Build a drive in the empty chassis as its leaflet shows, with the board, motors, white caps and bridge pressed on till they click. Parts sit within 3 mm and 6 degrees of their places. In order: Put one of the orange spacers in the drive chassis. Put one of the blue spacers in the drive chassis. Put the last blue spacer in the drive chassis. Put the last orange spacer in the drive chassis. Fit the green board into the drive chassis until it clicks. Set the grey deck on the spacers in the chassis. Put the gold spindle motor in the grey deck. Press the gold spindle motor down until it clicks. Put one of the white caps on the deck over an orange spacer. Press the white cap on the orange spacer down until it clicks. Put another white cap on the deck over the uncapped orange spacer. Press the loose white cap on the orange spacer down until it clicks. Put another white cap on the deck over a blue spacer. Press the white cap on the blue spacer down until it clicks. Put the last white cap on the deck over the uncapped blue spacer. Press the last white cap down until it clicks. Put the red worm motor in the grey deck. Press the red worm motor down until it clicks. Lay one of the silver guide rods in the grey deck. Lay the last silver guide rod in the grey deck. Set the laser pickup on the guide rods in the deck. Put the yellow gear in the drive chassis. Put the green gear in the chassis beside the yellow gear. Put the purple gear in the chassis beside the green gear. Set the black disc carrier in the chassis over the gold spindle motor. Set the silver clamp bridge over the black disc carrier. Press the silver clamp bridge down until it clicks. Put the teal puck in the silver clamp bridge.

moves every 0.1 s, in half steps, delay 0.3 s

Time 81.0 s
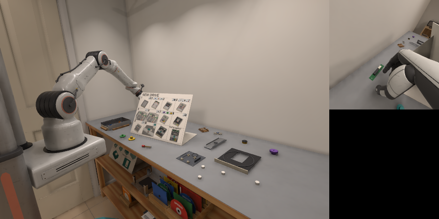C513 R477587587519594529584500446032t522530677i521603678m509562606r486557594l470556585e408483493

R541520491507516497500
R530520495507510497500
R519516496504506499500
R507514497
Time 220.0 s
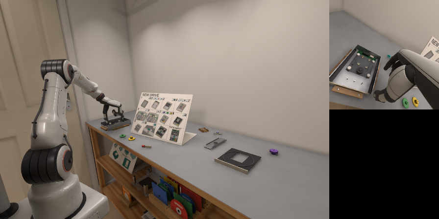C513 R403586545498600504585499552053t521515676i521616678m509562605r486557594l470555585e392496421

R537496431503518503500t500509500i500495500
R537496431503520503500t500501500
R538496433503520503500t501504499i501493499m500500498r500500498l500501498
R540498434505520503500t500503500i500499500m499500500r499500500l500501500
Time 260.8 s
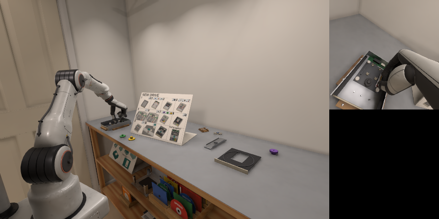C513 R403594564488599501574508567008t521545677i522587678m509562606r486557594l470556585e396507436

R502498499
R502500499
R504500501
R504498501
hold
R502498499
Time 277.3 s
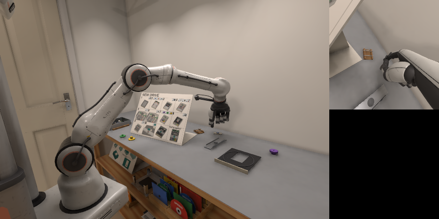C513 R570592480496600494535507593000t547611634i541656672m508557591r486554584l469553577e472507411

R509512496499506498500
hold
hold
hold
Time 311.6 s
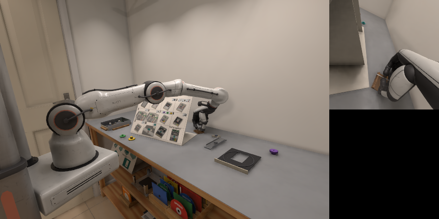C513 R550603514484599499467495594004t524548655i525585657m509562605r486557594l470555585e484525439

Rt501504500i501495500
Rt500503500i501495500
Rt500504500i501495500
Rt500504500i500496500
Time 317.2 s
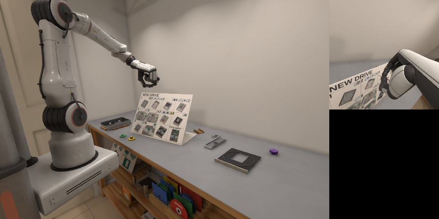C513 R474529518513598512599488491000t524557655i527575657m509564589r486561579l469559572e408450408

R410556561497530503500
R410562561499530504500
R414566558499530504500
R417572554499530504500
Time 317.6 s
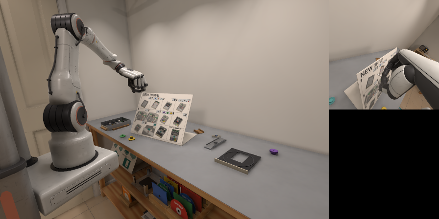C513 R454539532516598507593487466000t524557655i527575657m509564589r486561579l469559572e407455430

R420578553499528504500
R423582548500526502500
R428586545500526502500
R433594540499524504500
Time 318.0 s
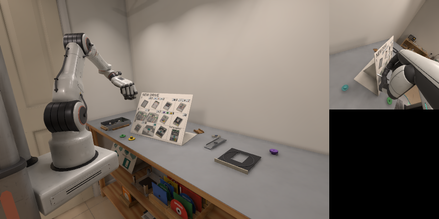C513 R435553544518598503583487446000t524557655i527575657m509564589r486561579l469559572e402467454

R440600537501522504500
R452592528501516504500
R467576517501512504500
R482558508
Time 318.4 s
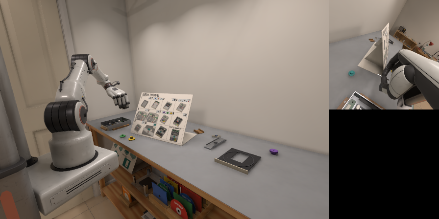C513 R419572554519598498571485431000t524557655i527575657m509564589r486561579l469559572e396488473

R493544503501502504500
R498522500
R500508498
Rt501505497i501496498
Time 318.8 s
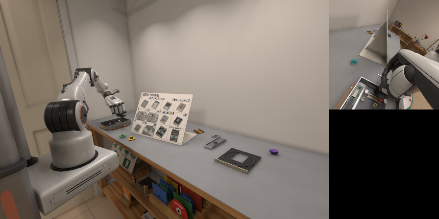C513 R413586557518598497566485426000t524557655i527575657m509564589r486561579l469559572e392505481

hold
hold
hold
R503498497
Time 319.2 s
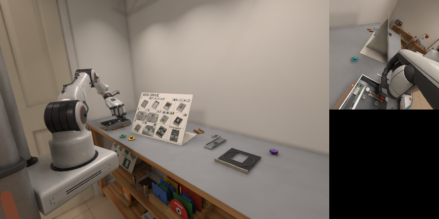C513 R412589558517598497566486426000t525557655i527575657m509564589r486561579l469559572e392506482

hold
R503498497
hold
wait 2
B502508500
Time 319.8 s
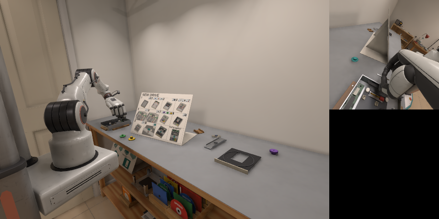C513 R413589558517599497566487426000t525557655i527575657m509564589r486561579l469559572e393506482

B506522500
B510535500
B511537501
B509530501
R503496495500502500500 B505515500
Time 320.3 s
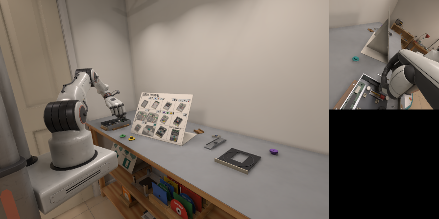C513 R412589559517599497566487426000t525557655i527575657m509564589r486561579l469559572e390506485

hold
hold
hold
hold
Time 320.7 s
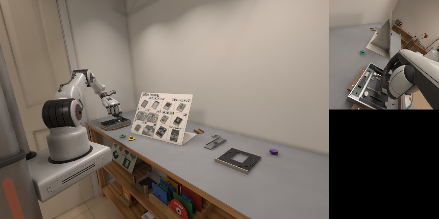C513 R401590571517598497566486426000t525557655i527574657m509564589r486561579l469559572e381506495

hold
hold
hold
R501508496
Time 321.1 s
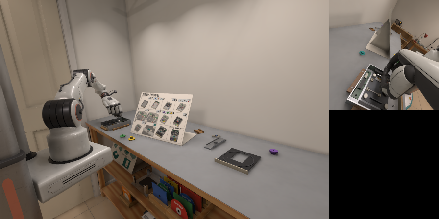C513 R402589570517599497565487426000t525557655i527575657m509564589r486561579l469559572e382506494

R503522497
R503536497
R502540499500498502500
R503532497
R502518499
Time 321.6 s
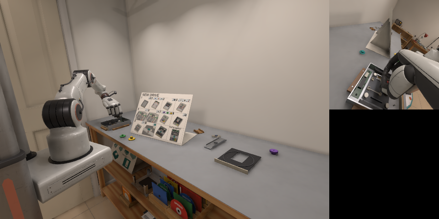C513 R402592570517599497565486425000t525557655i527575657m509564589r486561579l469559572e382507495

R500504498
hold
hold
hold
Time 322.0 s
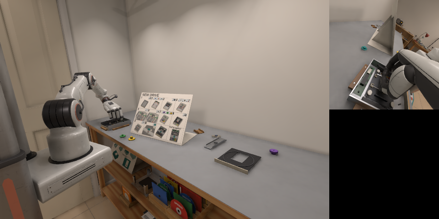C513 R403599570516599496566486426000t525557655i527575657m509564589r486561579l469559572e382510496

R501500496500502500500
R499504496
R501506496
R500504498i500497499
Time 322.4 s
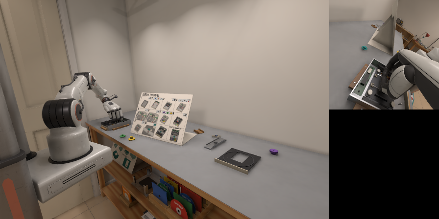C513 R403599570516599496566487426000t525557655i527575657m509564589r486561579l469559572e382510496

R500504498
R500504498
hold
hold
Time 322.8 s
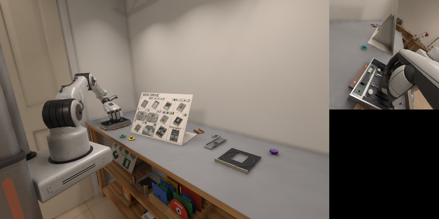C513 R402600570516599496565486425000t525557655i527575657m509564589r486561579l469559572e382511496

hold
hold
R502498499502500499500
R502498499508500492500
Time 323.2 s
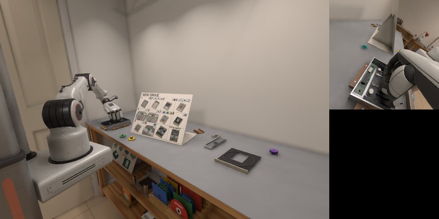C513 R402601570516599496565486426000t525557655i527575657m509564589r486561579l469559572e382512497

R499498496511500486500t500504498
Rt500501499i500499499
R499498496503500497500t500499500i500501500
R500498498t500498500i500502500
Rt500497500i499504500m500499502r500499501l500499501
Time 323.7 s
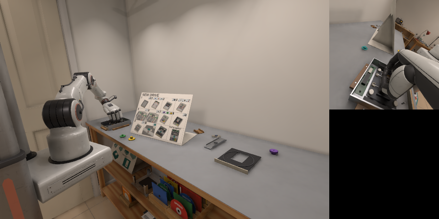C513 R403601571521598501565486425000t524557655i527575657m509564589r486561579l469559572e381509496

Rt500496500i499504500r500499502l500499502
Ri499504500m500499503r500499502
Rm500499510r500498508l501498507
Rl501499505
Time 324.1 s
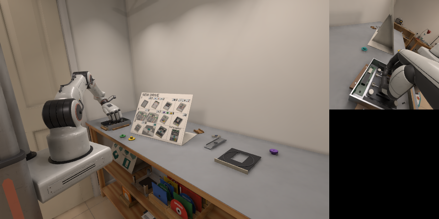C513 R403601571523597502564486425000t524555655i526577657m509564590r486560580l469559572e380509495

Rr500499506l501500504
Rm499500503r500500503l501500502
Rr500500503l500500502
Rl500499502
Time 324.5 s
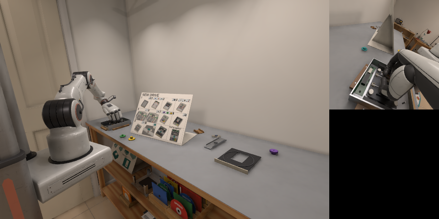C513 R403601570523597502564486425000t524552655i526581657m509562599r486558587l469557579e380509495

hold
R501494496l501499501
R501492496t500498500i500503500m500500502l501500501
R500486498t500492500i499508500m500500503r500500501l501500502
R500482498t500491500i499509500r500499502
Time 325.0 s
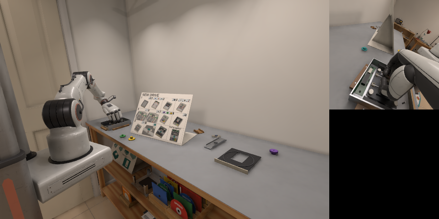C513 R403601570523597502564486425000t524552655i526581657m509561601r486558591l469556582e380509495

R503464497i499506500m500500502
R509444490500496500500l500500501
R519416480500490502500
R533398467499486504500
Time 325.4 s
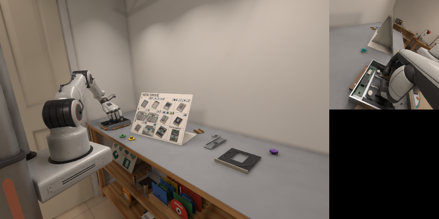C513 R403598570523597502564486425010t524544655i525590657m509561604r486557593l470556584e380507495

R547396458499482504500
R558402454499478504500
R567408450497478503500
R572414447498478501500
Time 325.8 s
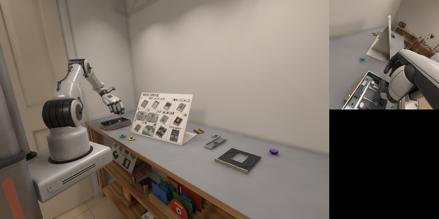C513 R408580566521598504571488431012t524542655i525591657m509561605r486557593l470556584e383492488

R578420447498476501500
R581426445496476501500
R587430445496476501500
R591434444495474503500
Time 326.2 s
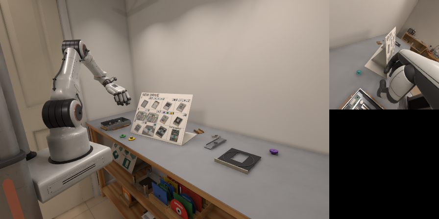C513 R422561556516598507583490444012t524543655i525591657m509561605r486557593l470556584e389471470

R594438442497474503500
R593444444498476501500
R597448445496474501500
R600452443496474501500
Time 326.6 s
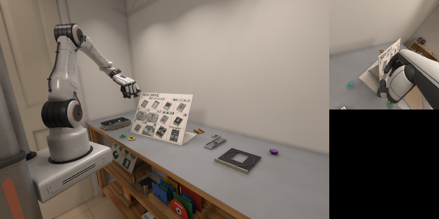C513 R441547545511599508592492462012t524543655i525591657m509561605r486557593l470556584e396458451

R602458442498474501500
R604460442498474501500
R606464443496472501500
R606468445496472499500
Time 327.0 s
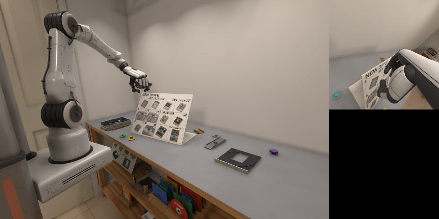C513 R461537533507599508598494481012t524543655i525591657m509561605r486557593l470556584e399452434

R606472445496472499500
R606476445496472499500
R607482445496472499500
R605488449496474499500
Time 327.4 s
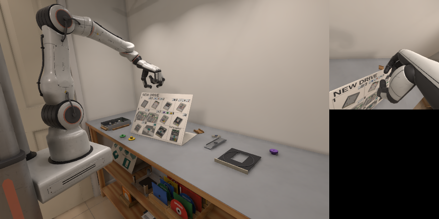C513 R481530523504600507600496500012t524543655i525591657m509561605r486557593l470556584e400450423

R600494452496474499500
R595496457498474500500
R588500459498476500500
R586504459497476497500
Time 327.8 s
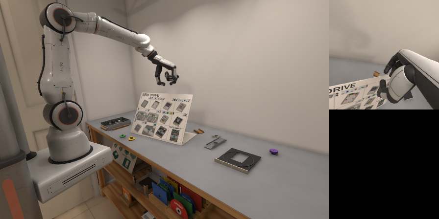C513 R506527511501600503597499524012t524543655i525591657m509561605r486557593l470556584e403450422

R583510460497476497500
R583514462497476497500
R581520464496476499500
R579524463496474499500
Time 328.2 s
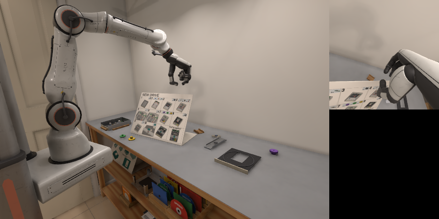C513 R524527503500600501591500542012t524543655i525591657m509561605r486557593l470556584e411451425

R581530464496474499500
R578536465497472497500
R578546467497470497500
R578556467497468497500
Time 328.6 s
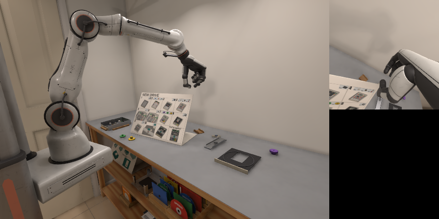C513 R542532495500600497580502559012t524543655i525591657m509561605r486557593l470556584e424455428

R575572468497466497500
R570584471497466497500
R559598477495464497500
R547606482495466495500
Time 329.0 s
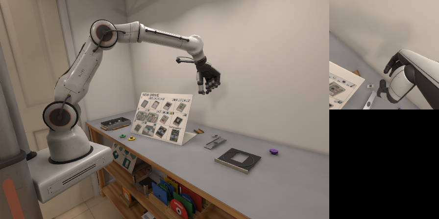C513 R559542489502600494564503577012t524543655i525591657m509561605r486557593l470556584e441464430

R531612491497470495500
R517614496497472495500
R503618503499474496500
R492614506499478496500
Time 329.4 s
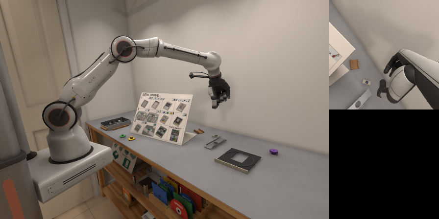C513 R572564484506599491542506590012t524543655i525591657m509561605r486557593l470556584e459479430

R486600507499484496500
R486580507499488498500
R488556505
R491538504500498498500
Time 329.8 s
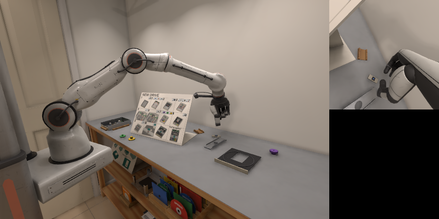C513 R573589485510599491525506597012t524543655i525591657m509561605r486557593l470556584e468491432

R496516501
hold
R498496500500500500500
hold
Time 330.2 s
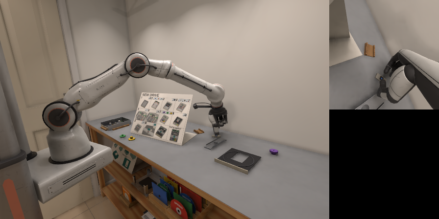C513 R571601486511599491521507597012t524543655i525591657m509561605r486557593l470556584e470495433

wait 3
R496498501
R493498503
hold
hold
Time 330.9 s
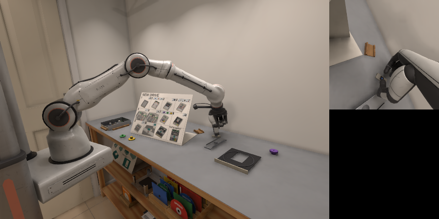C513 R572601486511599491521507598012t524543655i525591657m509561605r486557593l470556584e470495433

hold
R501506496
R503514497500498500500
R501516496
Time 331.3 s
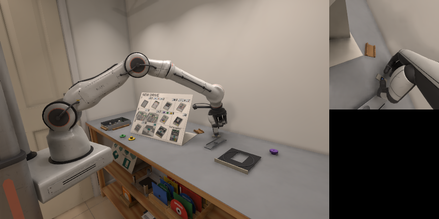C513 R571601486511599491521507598012t524543655i525591657m509561605r486557593l470556584e470495433

R499508498
R498502500
hold
hold
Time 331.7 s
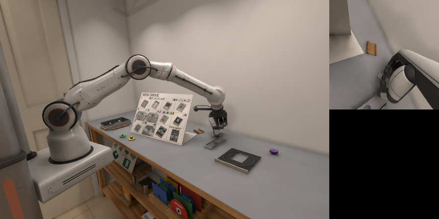C513 R572604486511599491520507598012t524543655i525591657m509561605r486557593l470556584e471497433

Rt500505500i500497500
Rt500507500i500494500
hold
Ri501494500
Ri501494500
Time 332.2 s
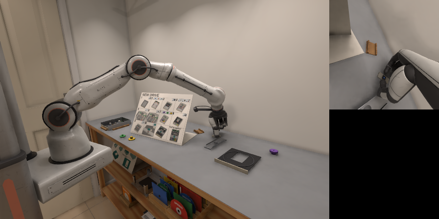C513 R572604486511599491520507598011t524544655i525590657m509561605r486557593l470556584e471497433

Rt500502500i501494500
Rt500500499i500498498m500501500
Rt501503497i501497496m500500496r500501497l501500497
Rt501504497m500500495r500500496l501501496
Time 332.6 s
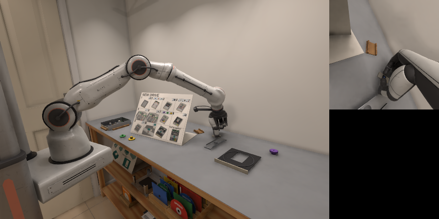C513 R572604486511599491520507598003t524549655i525584658m509561605r486557593l470556584e471497433

Rt501506497i501495498m500500495r500500496
Ri500495499m500500495r500500496l501501496
Rm500500496r500500496
Rt501505498m500500496r500501496l500501497
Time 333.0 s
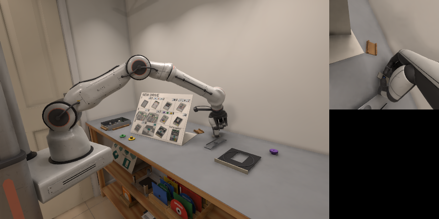C513 R572604486511599491520507598004t524548655i526583656m509562602r486557591l470556582e471497433

R498496500m500500496r499501496l500500497
R498490500m500500496r499501496l500501497
R498482500m500500496r500501496l500501497
R496474499
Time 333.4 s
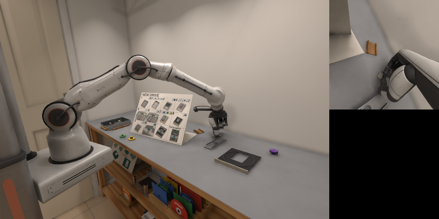C513 R572604486511599491520507598003t524548654i525583657m509562596r486557586l470557578e471497433

R495462497m500502498r500502498l500501498
R493430488500502500500
R487400476500504500500
R476386463500506500500t500505498m500501499r499502499
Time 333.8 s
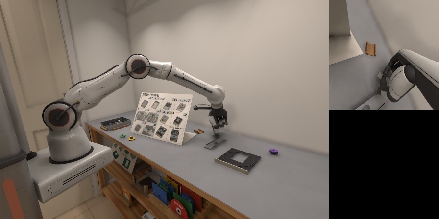C513 R572602486511599491520507598003t525548654i525583657m509562591r486558581l469559574e471496433

R466390453500508500500
R454396450500512502500
R442402451499514504500
R428410456499514504500
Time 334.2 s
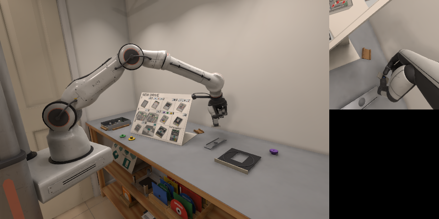C513 R570586483512599491522506597004t525548654i525583657m509564590r486560580l469560573e464485430

R416416464500516502500
R405426477497518503500
R398434488497520503500
R392442503499520504500
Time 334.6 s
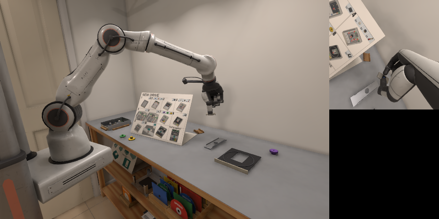C513 R558563471511599491532505595005t524548654i525583657m509564589r486561580l469560573e448468424

R388452515499518504500
R386462529497518503500
R386470537497518503500
R389476546499516504500
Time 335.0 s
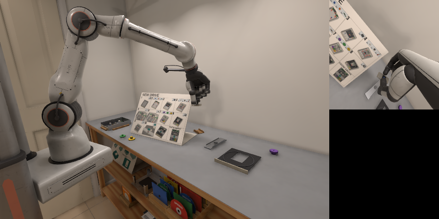C513 R540550468509599489544506590005t524548654i525583657m509564589r486561580l469560573e424454420

R391482550500514502500
R397488554500514502500
R402492557500512502500
R408498558499510504500
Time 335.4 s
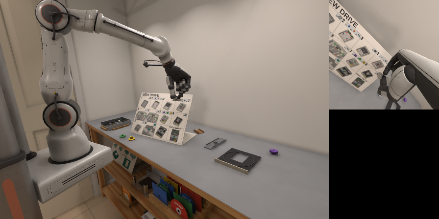C513 R512542475506599488557506582005t524548654i525583657m509564589r486561580l469560573e402449415

R412502561501510504500
R415504562501510502500
R414506566501510502500
R414510568501510502500
